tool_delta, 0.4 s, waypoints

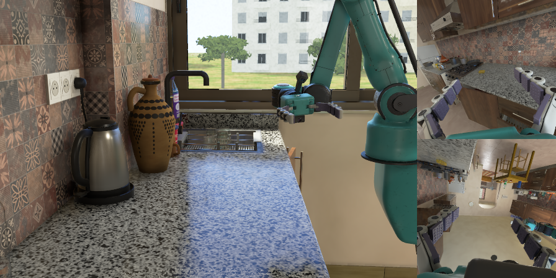R 272 189 1115, 18 9 -98, 98 -7 18, 116. L 554 53 794, -87 7 -49, -49 -5 87, 116. Camera 465, 0 21 98, 100 1 0

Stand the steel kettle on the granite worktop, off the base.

R522396471496545466500 L499500501500500500500
